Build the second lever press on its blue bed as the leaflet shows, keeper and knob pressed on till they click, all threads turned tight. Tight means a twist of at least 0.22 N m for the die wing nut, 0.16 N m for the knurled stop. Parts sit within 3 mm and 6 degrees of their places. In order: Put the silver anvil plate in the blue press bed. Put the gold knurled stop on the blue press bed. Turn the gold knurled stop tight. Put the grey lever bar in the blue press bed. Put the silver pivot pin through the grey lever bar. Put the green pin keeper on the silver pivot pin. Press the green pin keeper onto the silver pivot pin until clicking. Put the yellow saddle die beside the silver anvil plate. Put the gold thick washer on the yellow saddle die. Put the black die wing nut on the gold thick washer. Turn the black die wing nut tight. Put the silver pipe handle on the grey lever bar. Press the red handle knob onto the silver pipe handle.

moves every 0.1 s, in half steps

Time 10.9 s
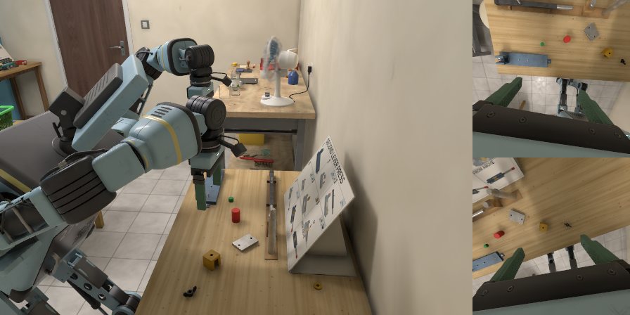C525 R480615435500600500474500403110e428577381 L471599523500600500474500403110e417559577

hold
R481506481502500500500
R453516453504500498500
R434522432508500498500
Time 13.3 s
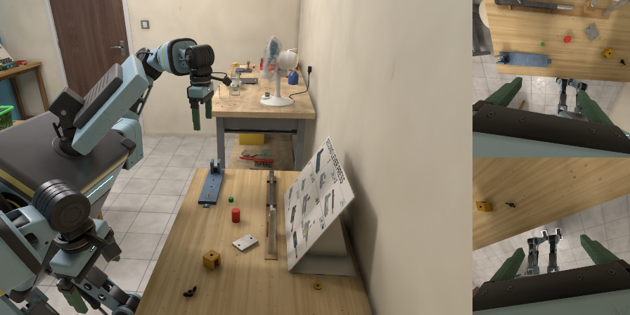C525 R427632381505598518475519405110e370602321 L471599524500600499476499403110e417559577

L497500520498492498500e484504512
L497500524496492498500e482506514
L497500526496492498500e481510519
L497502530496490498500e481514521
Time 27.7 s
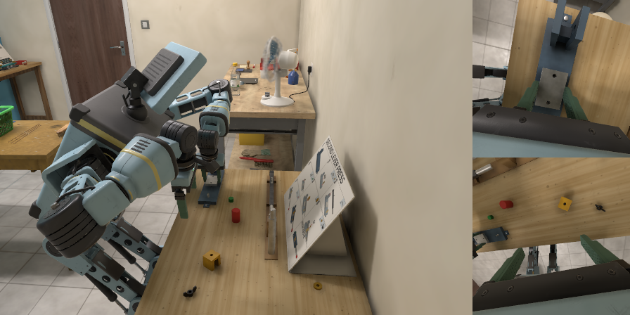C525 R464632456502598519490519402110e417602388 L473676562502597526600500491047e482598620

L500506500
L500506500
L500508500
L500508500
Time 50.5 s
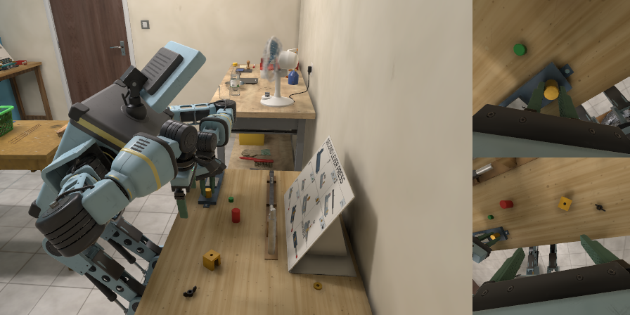C525 R464632457502598519490519402110e417601388 L471675536499600499411499455027e487617611

L506500500502618498500
L504500498500592498500
L504500498500546498500
hold
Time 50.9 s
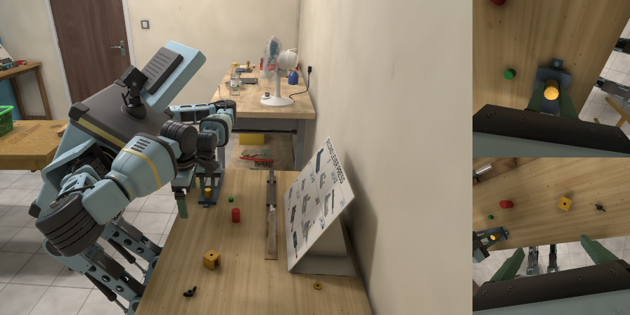C525 R464632457502598519490519402110e417601388 L471675536500600500400500507027e487617611

hold
hold
L504500498500498498512
hold
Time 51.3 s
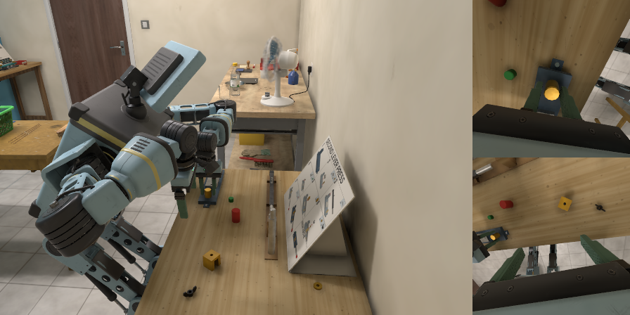C525 R464632457502598519490519402110e417601388 L471675536500600499400500507034e487617611

hold
L500500502500500500500
L500500502500474500500
L500500500500426500500e502494502
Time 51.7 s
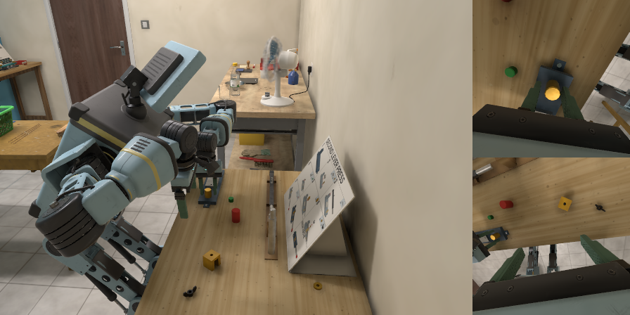C525 R464632456502598519490519402110e417601388 L471675536500600500400500492039e487617611

L500500500500394500500
L498500500500384500500
L498498500500380498500
L498500500500380498500e500498498
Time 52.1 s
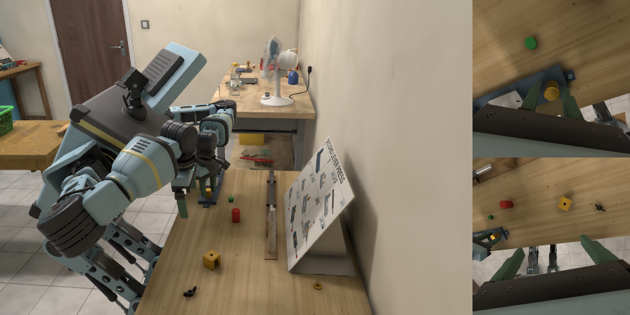C525 R464632456502598519490519402110e417602388 L471675536500600500433500425039e488617611

L500500500498382500500
L500502500498380500500
L500502500500382500500e500500498
L500500498500380498500
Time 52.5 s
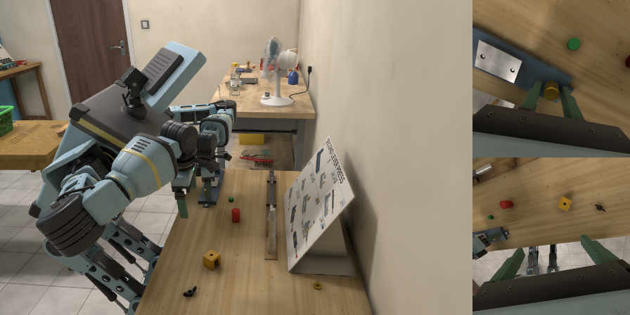C525 R464632457502598519490519402110e417601388 L471675536500600500526500403039e487617611

L500500498500382498500
L500500500498380500500e500500502
L500500500498382500500
L500498500500382498500
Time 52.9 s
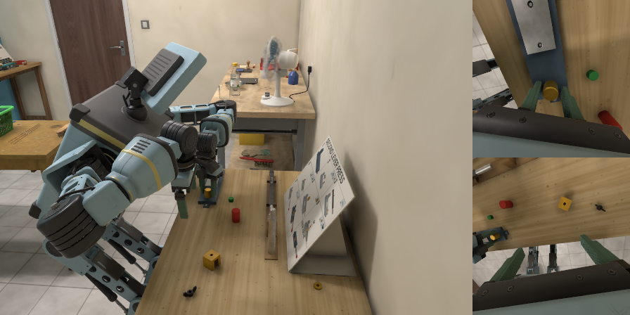C525 R464632456502598519490519402110e417602388 L471675535500600500591500459039e487617611

L500498500500382498500
L500500500500380500500e500498500
L500502500498380500500
L500500498500380498500
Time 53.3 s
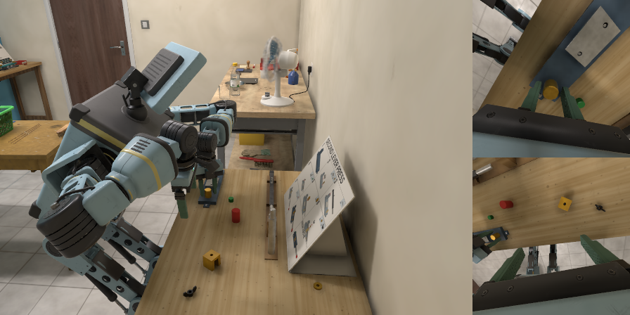C525 R464632456502598519490519402110e417602388 L471675535500600500589500545039e487617611

L500500500500380498500
L500500500500382500500e500498504
L500500500498382500500
L502500500500380498500
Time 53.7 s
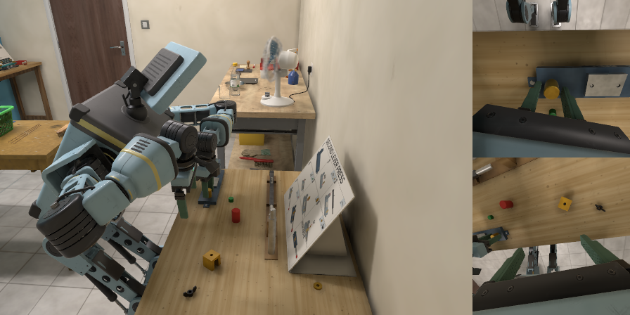C525 R464632456502598519490519402110e417602388 L471675535500600500522500598039e487618611

L502500500500380498500
L500500500500382500500e500498500
L500500500498382500500
L500500500498380498500
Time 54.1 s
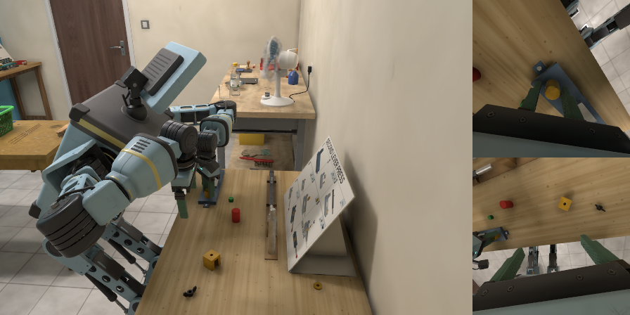C525 R464632456502598519490519402110e417602388 L471675535500600499438501578039e487618611

L500500500500408500500
L500500500500454500500
hold
hold
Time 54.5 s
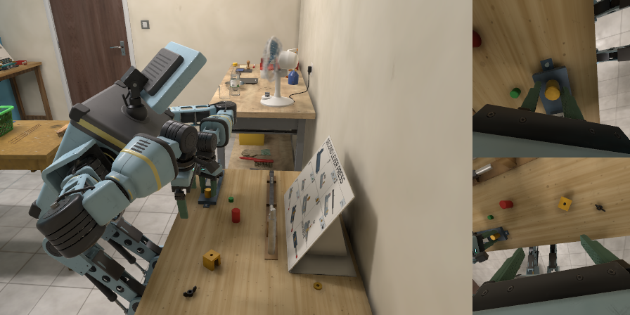C525 R464632456502598519490519402110e417602388 L471675535500600499417501555039e487619611

hold
L500500500500502500478
hold
hold
hold
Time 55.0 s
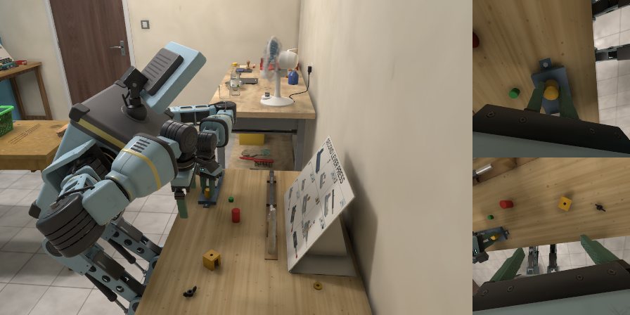C525 R464632457502598519490519402110e417602388 L471675536500600500417500556027e487619611

L504500498500526500500e500492500
L504500498500572500500
L504500498500606500500
L502500498500620500500
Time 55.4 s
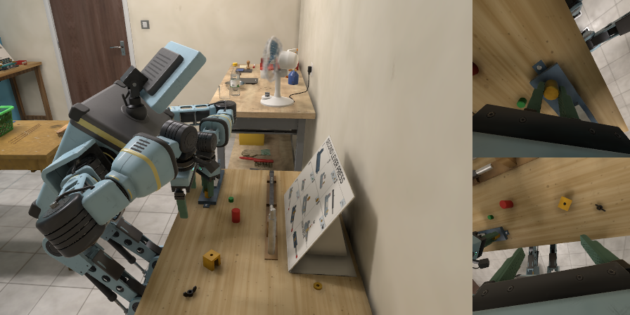C525 R464632457502598519490519402110e417601388 L471675536500600500450500587027e487618611

L502500498500622500500e500496498
L502500498502620500500
L502500498502620500500
L502500498502620502500e502496500
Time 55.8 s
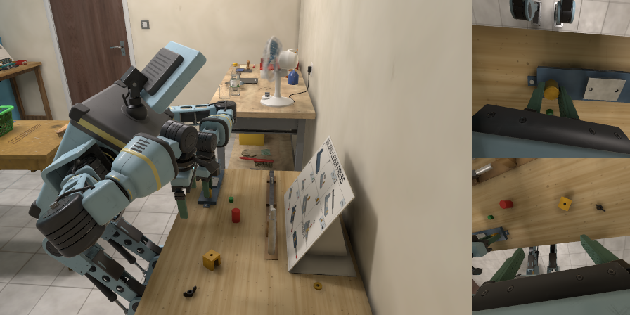C525 R464632457502598519490519402110e417602388 L471675535500600499536501593027e487618611

L502500498502620500500
L502500500502622500500
L502500500502622500500e500496496
L502500500500620500500
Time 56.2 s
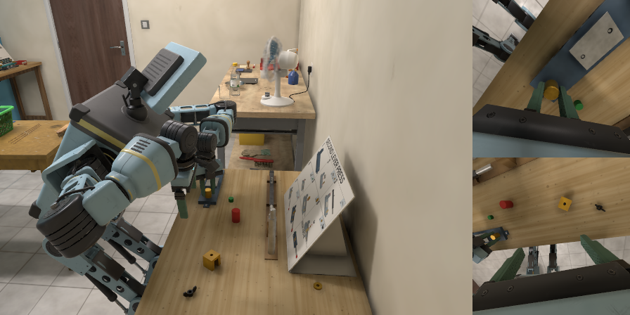C525 R464632456502598519490519402110e417602388 L471675535500600500595500531027e487618611

L502500500500620500500
L502500500502620500500e502496500
L502500502502618500500
L502500502502620500500
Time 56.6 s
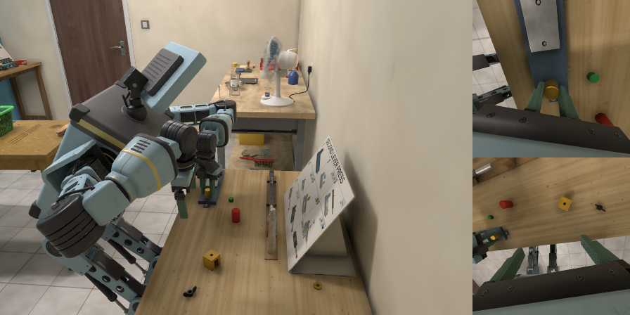C525 R464632456502598519490519402110e417602388 L471675535500600500584500446027e488617611

L502500502502620500500e500496502
L502500502502620500500
L504500502502620500500
L504500502502618500500e500496502
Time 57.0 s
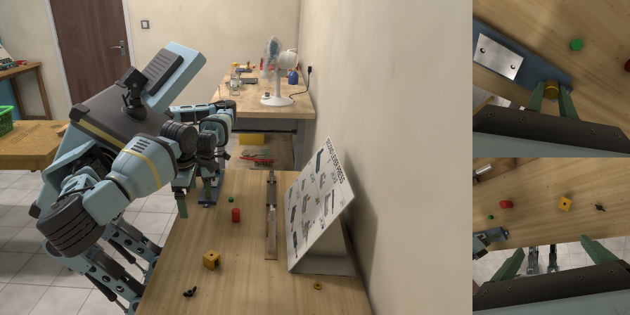C525 R464632456502598519490519402110e417602388 L471675535500600499522499403027e487618611

L504500502502620500500
L504500502502620500500
L504500500502618500500e500496496
L504500500502618500500
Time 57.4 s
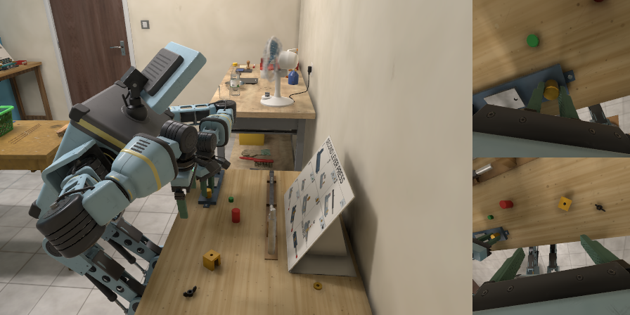C525 R464632456502598519490519402110e417602388 L471675536500600499430499429027e487617611

L504500500502618498500
L504500500502618498500
L504500500502592498500e500494494
L504500500502546498500
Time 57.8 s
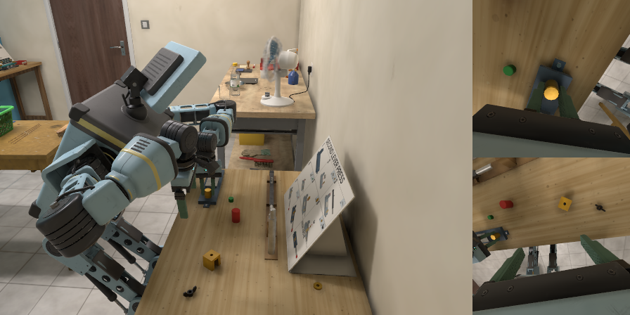C525 R464632456502598519490519402110e417601388 L471676536499600499400499496027e487617611

hold
hold
hold
L504500498500500498512
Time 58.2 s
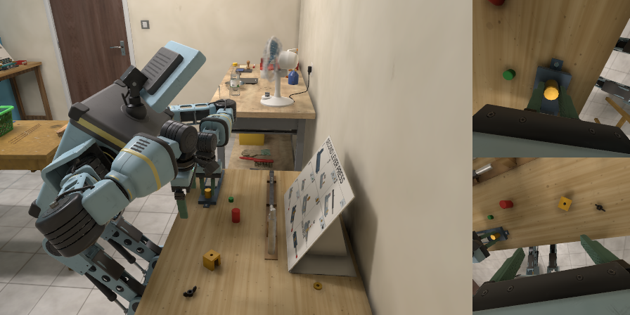C525 R464632456502598519490519402110e417601388 L471676536500600500400500507028e487617611

hold
L502500500
hold
L500500500500472500500
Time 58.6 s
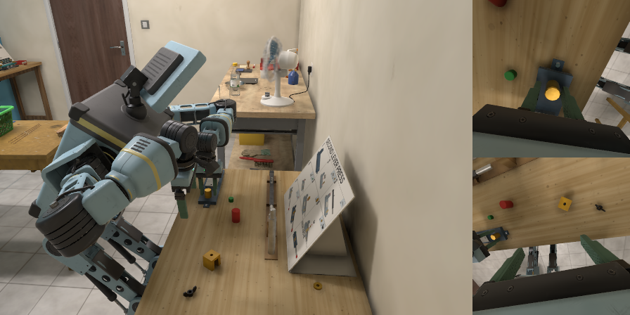C525 R464632456502598519490519402110e417601388 L471676535500600499400500507039e487617611

L500500500500426500500
L500500500500394500500e500498496
L498500500500384500500
L498500500500380498500
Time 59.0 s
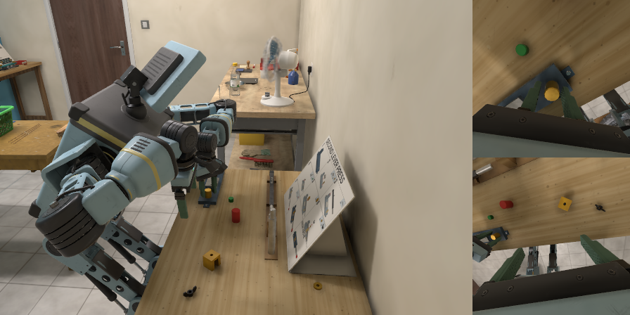C525 R464632456502598519490519402110e417601388 L471676535500600500425500434039e487617611

L500500502500380498500e500500498
L500500500498380500500
L500500500498380500500
L498500500500380500500e502498502
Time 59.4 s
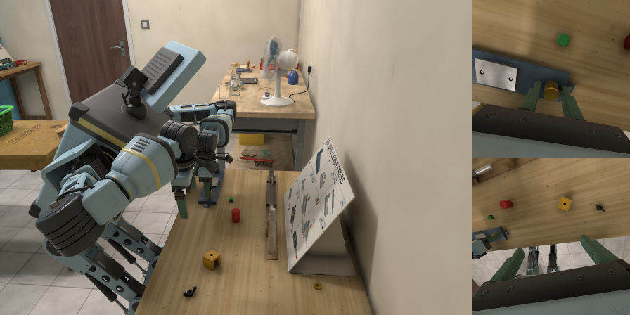C525 R464632456502598519490519402110e417601388 L471676536500600500504500400039e487618611

L498500500500382500500
L500500500500382498500
L500500498500382498500
L500500498498380498500e500498502
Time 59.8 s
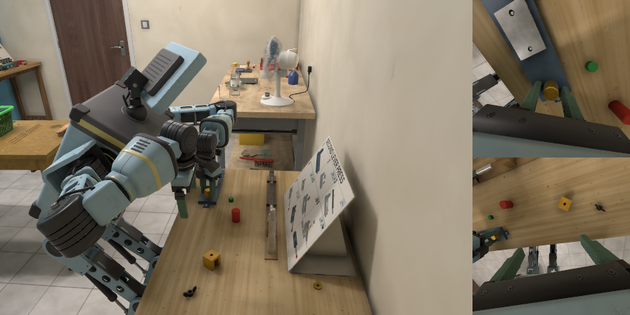C525 R464632456502598519490519402110e417602388 L471676535500600500580500440039e488618610

L500500500498382498500
L500500500500382500500
L500500500500380500500
L500500498498380498500e500498500
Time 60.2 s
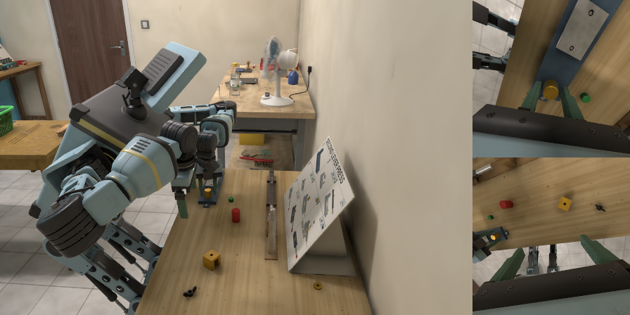C525 R464632456502598519490519402110e417602388 L471675535500600500597500524039e488618610

L500500500498382498500
L502500500500380500500
L502500500500382500500e500500500
L500502500500380500500
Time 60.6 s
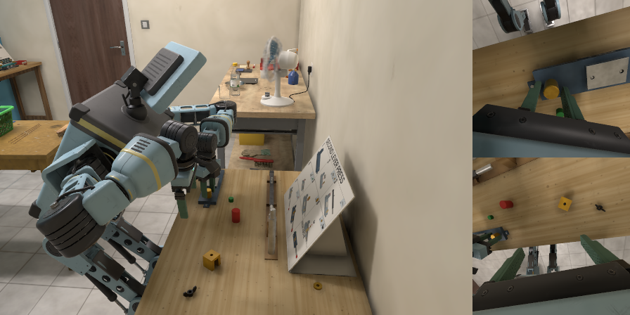C525 R464632456502598519490519402110e417602388 L471675535500600500543500590039e487618611

L500500500500380498500
L500500500500382498500e500500498
L500500500498380500500
L500500500498382500500e500498504
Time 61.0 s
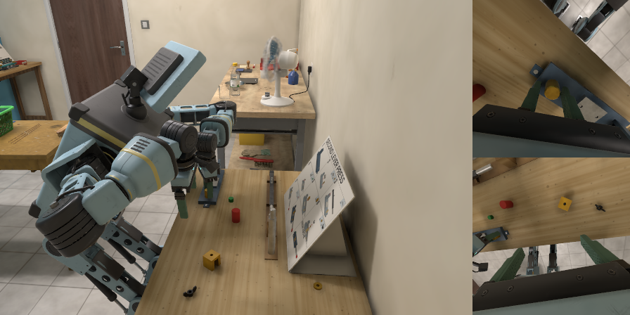C525 R464632456502598519490519402110e417601388 L471676535500600499457500590039e487619611

L500500502500382500500
L500500500500408500500
L500500500500454500500
L500500500500488500500
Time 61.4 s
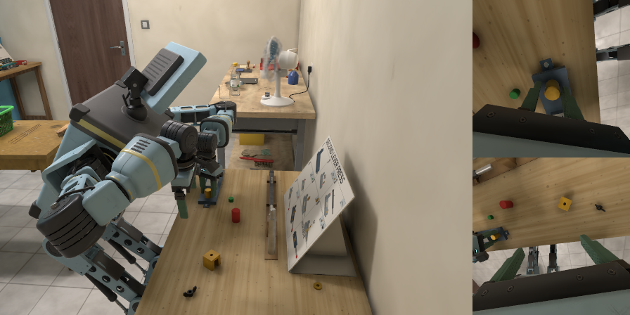C525 R464632456502598519490519402110e417602388 L471676535500600500417500556039e487619611

hold
L500500500500500500500
hold
L500500500500500500478
hold
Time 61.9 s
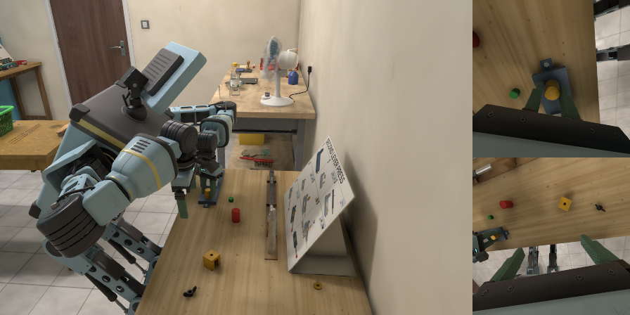C525 R464632457502598519490519402110e417602388 L471676536499600500417500556027e487619611

hold
hold
L504500498500526498500
L504500498500574500500
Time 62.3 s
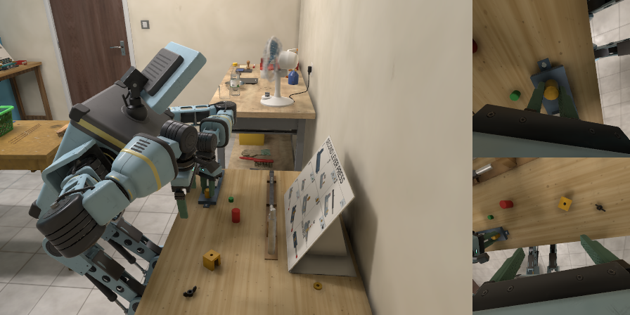C525 R464632457502598519490519402110e417602388 L471676536500600500426500567027e487619611

L502500498500608500500e500494500
L502500498500618500500
L502500498500620500500
L502500498500620500500
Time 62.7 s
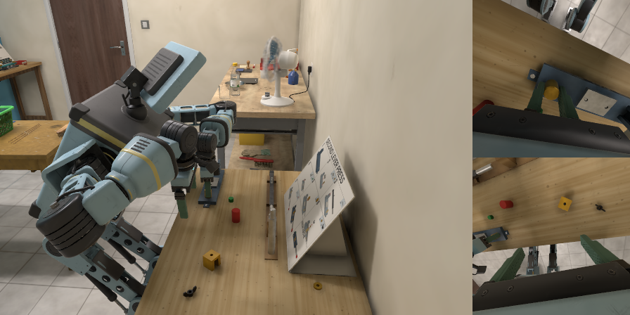C525 R464632457502598519490519402110e417602388 L471676535500600500503500600027e487618611

L502500498500620500500e500494498
L500500498502620502500
L500500500502620502500
L500500500502620500500
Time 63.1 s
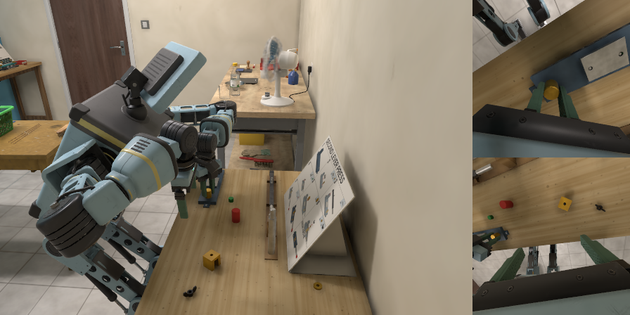C525 R464632456502598519490519402110e417602388 L471676535500600500580500560027e487618611

L500500500500618500500e500494498
L500500500500618500500
L502500500502620500500
L502500502502620500500
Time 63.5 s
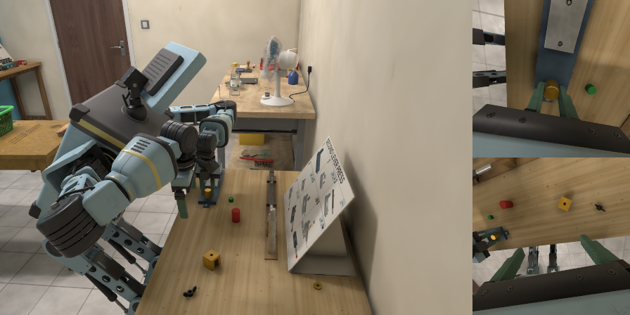C525 R464632456502598519490519402110e417602388 L471676535500600500599500486027e487618611

L502500502502618500500e500494500
L502500502502618500500
L502500502502618500500
L504500502502618500500
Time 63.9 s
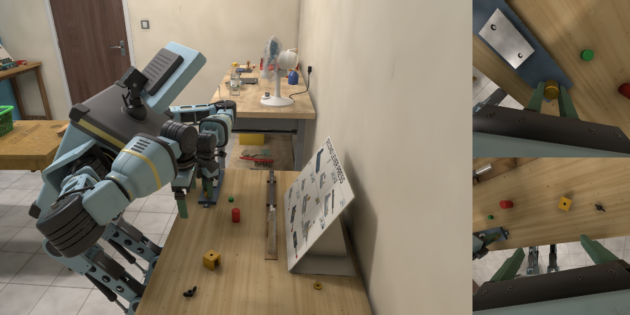C525 R464632456502598519490519402110e417602388 L471676535500600499543499410027e487618611

L504500502502616500500e500494502
L504500502502618500500
L504500502502620500500
L504500502504618500500e500494496
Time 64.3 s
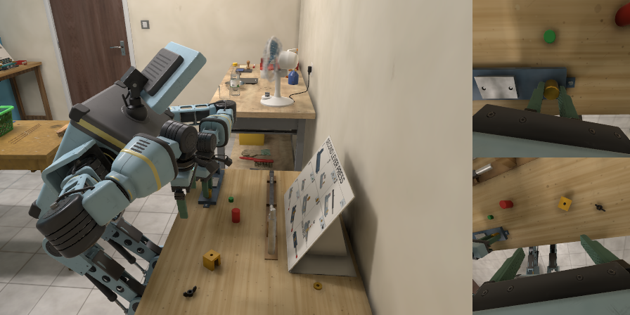C525 R464632456502598519490519402110e417602388 L471676535500600499457499410027e487618611

L506500500504618500500
L506500500502618500500
L506500500502620498500
L506500500502620498500e502494500
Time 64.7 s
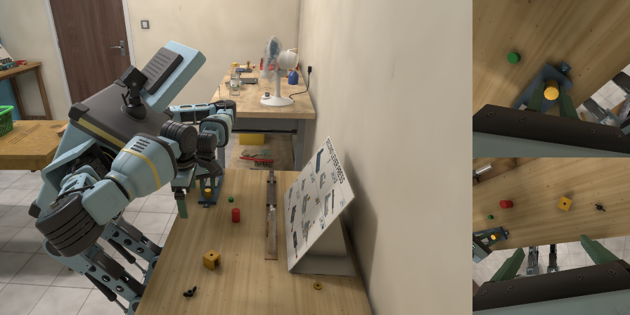C525 R464632456502598519490519402110e417601388 L471676536500600499403499476027e487617611

L504500498500592500500
L504500498500544498500
hold
hold
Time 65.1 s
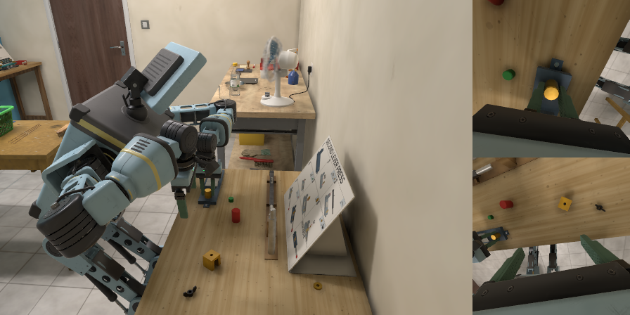C525 R464632457502598519490519402110e417602388 L471676536500600499400500507027e487617611

L504500498500500498512
hold
hold
hold
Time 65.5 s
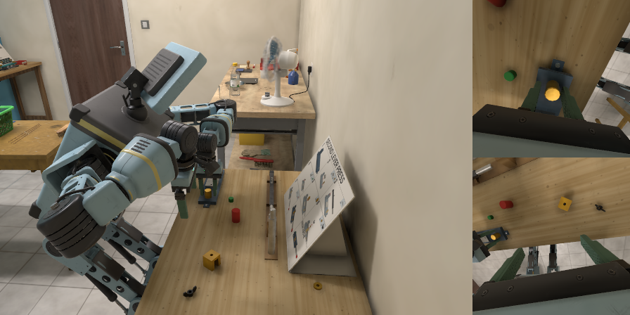C525 R464632456502598519490519402110e417602388 L471676535500600499400500507039e487617611

L500500502500492500500
L500500502500454500500
L500500500500414500500e500498498
L500500500500394500500
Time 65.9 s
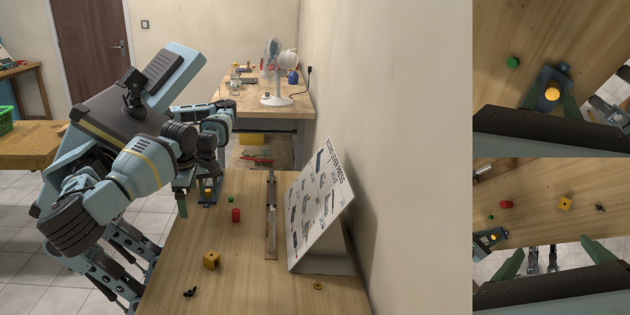C525 R464632456502598519490519402110e417602388 L471676535500600500406500465039e487617611

L500500500500390500500
L498502500500392500500e500500498
L498500500500392498500
L500500500498390498500
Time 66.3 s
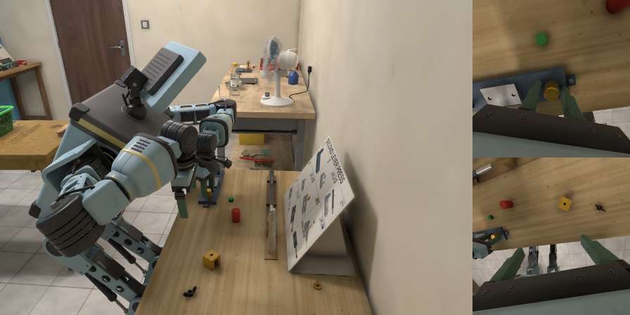C525 R464632456502598519490519402110e417601388 L471676536501600500461500408039e487617611

L500500500498390500500
L500500500500390500500e500498498
L498500500500392500500
L498500500500392498500
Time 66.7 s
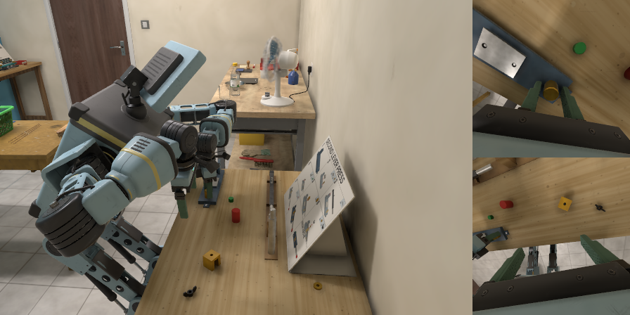C525 R464632456502598519490519402110e417601388 L471676536500600500540500408039e487617611

L500500500500390500500e502500502
L500500498498390500500
L500500498498392498500
L500498500500390498500
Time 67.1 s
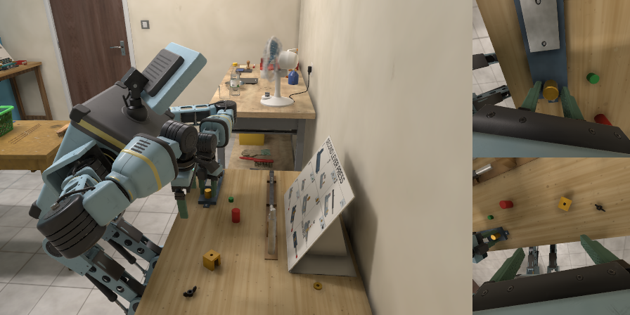C525 R464632456502598519490519402110e417602388 L471676535500600500594500466039e488618611

L500500500500390500500e500498502
L500500500500390500500
L502500500500398498500
L500500500500434500500
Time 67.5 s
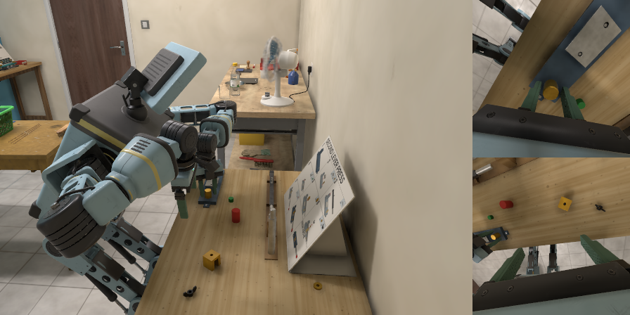C525 R464632456502598519490519402110e417602388 L471676535500600500592500540039e488618610

L500500498
hold
hold
L500500500500500498479
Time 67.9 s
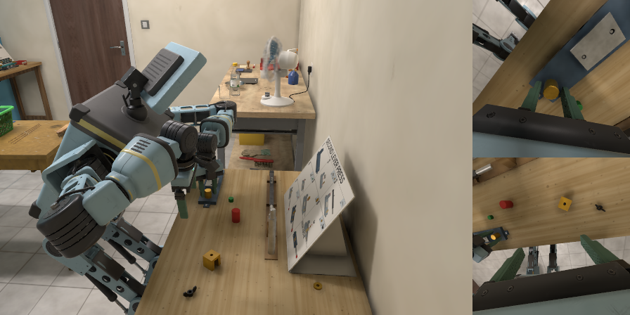C525 R464632456502598519490519402110e417602388 L471676535499600500590501544039e488618610

hold
hold
hold
L500500502500508500500
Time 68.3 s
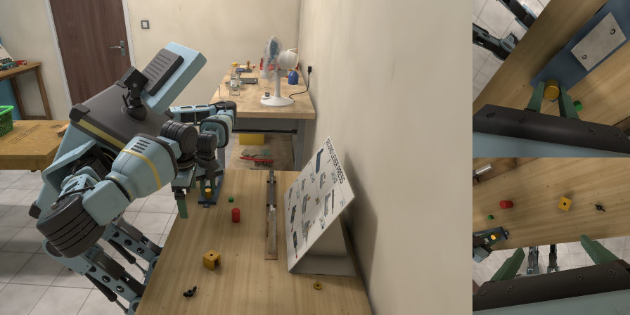C525 R464632456502598519490519402110e417602388 L471676535500600500590500544027e488618610

L500500502500546500500
L500500502500586500500e498494498
L500500502500606500500
L502500502502610500500
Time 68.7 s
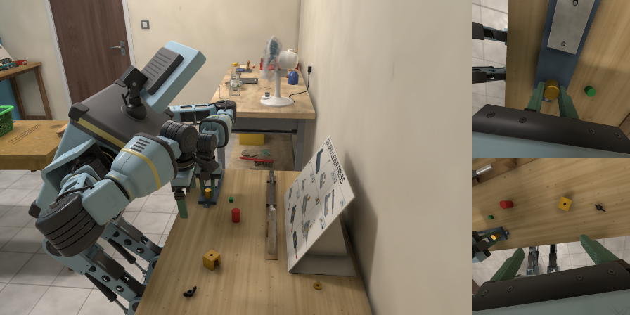C525 R464632456502598519490519402110e417601388 L471676535500600500599500483027e487618611

L502500502502610500500
L502500502502612502500
L504500502502610502500e500494498
L504500502502610500500
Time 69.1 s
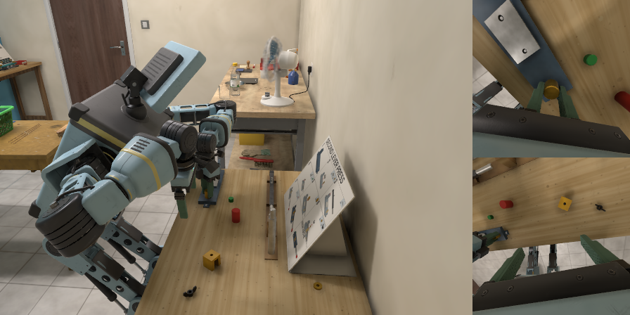C525 R464632456502598519490519402110e417601388 L470676535500600499555500417027e487618611

L504500502502610500500
L506500502502612500500
L506500502502612500500e500494498
L506500502502610500500
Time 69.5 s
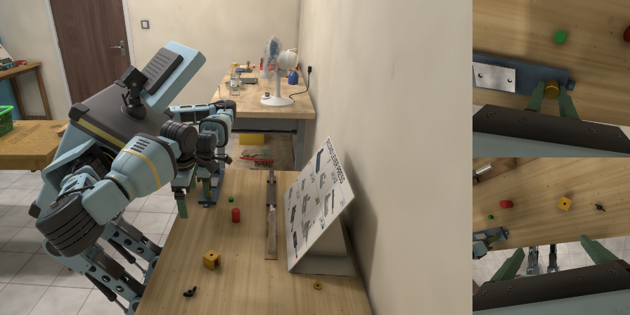C525 R464632457502598519490519402110e417601388 L470676536500600499477499403027e487618611

L506500500502612500500
L506500500502614498500e500494496
L504500500500614500500
L502500502502604500500
